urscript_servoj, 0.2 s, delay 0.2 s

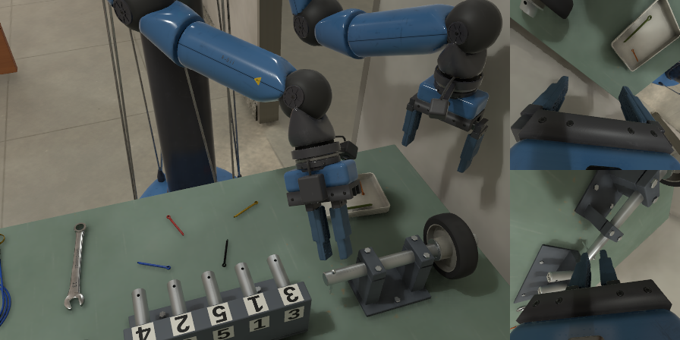R joints -44 42 45 -27 -55 87, 648 208 101, 64 9 -76, 40 80 44, 20. L joints 29 18 98 1 -114 98, 480 434 117, 3 -1 -100, -80 -60 -2, 94. Torso joints 708. Camera 1066 30 661, -73 11 -68, 16 99 -1
servoj([-0.7603, 0.7341, 0.7768, -0.4758, -0.9605, 1.5244]) # right
rq_move(200) # right
servoj([0.5108, 0.3105, 1.7026, 0.0227, -1.9856, 1.7188]) # left
rq_move(0) # left
set_torso([0.708])

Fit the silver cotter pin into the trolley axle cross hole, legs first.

servoj([-0.8035, 0.5967, 1.1709, -0.4396, -1.2108, 1.4406]) # right
servoj([0.5106, 0.3118, 1.6991, 0.0225, -1.9840, 1.7189]) # left
